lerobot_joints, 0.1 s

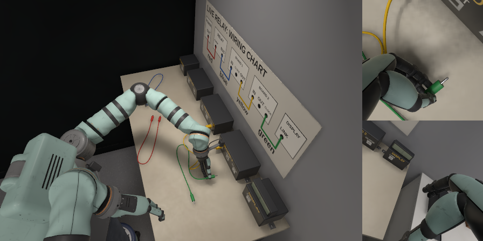R joints 147 58 -70 114 -120 123 -133, 403 -39 337, 0 0 -100, 100 0 0, 81, tips 13 -10 103, 18 89 104, 3 90 105. L joints 108 73 -97 93 -86 68 -55, 616 215 40, 28 -77 -58, 17 -55 82, 6, tips 13 -29 104, 19 -49 105, 3 -47 105. Torso joints 122. Base. Camera 510 -229 926, -1 65 -76, 100 1 -1
{"right_j1.pos": 147.5, "right_j2.pos": 57.8, "right_j3.pos": -69.7, "right_j4.pos": 113.9, "right_j5.pos": -119.8, "right_j6.pos": 123.5, "right_j7.pos": -132.9, "right_grip.pos": 100, "right_thumb_x.pos": 12.6, "right_thumb_y.pos": -10.3, "right_thumb_z.pos": 103.3, "right_index_x.pos": 17.8, "right_index_y.pos": 89.0, "right_index_z.pos": 104.3, "right_middle_x.pos": 3.4, "right_middle_y.pos": 89.6, "right_middle_z.pos": 105.3, "left_j1.pos": 108.1, "left_j2.pos": 73.5, "left_j3.pos": -97.4, "left_j4.pos": 92.5, "left_j5.pos": -85.7, "left_j6.pos": 67.6, "left_j7.pos": -55.0, "left_grip.pos": 8, "left_thumb_x.pos": 12.8, "left_thumb_y.pos": -28.9, "left_thumb_z.pos": 104.2, "left_index_x.pos": 18.6, "left_index_y.pos": -48.5, "left_index_z.pos": 105.1, "left_middle_x.pos": 3.2, "left_middle_y.pos": -46.8, "left_middle_z.pos": 105.3, "t1.pos": 121.9, "forward.pos": 0.0, "left.pos": 0.0, "turn_left.pos": 0.0}

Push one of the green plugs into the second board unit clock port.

{"right_j1.pos": 147.7, "right_j2.pos": 57.8, "right_j3.pos": -69.6, "right_j4.pos": 113.8, "right_j5.pos": -119.7, "right_j6.pos": 123.7, "right_j7.pos": -133.0, "right_grip.pos": 100, "right_thumb_x.pos": 12.6, "right_thumb_y.pos": -10.3, "right_thumb_z.pos": 103.3, "right_index_x.pos": 17.8, "right_index_y.pos": 89.0, "right_index_z.pos": 104.3, "right_middle_x.pos": 3.4, "right_middle_y.pos": 89.6, "right_middle_z.pos": 105.3, "left_j1.pos": 107.5, "left_j2.pos": 72.1, "left_j3.pos": -97.3, "left_j4.pos": 89.2, "left_j5.pos": -85.0, "left_j6.pos": 68.0, "left_j7.pos": -57.0, "left_grip.pos": 0, "left_thumb_x.pos": 14.6, "left_thumb_y.pos": -44.1, "left_thumb_z.pos": 98.9, "left_index_x.pos": 17.1, "left_index_y.pos": -38.3, "left_index_z.pos": 101.1, "left_middle_x.pos": 3.6, "left_middle_y.pos": -41.0, "left_middle_z.pos": 102.5, "t1.pos": 121.8, "forward.pos": 0.0, "left.pos": 0.0, "turn_left.pos": 0.0}
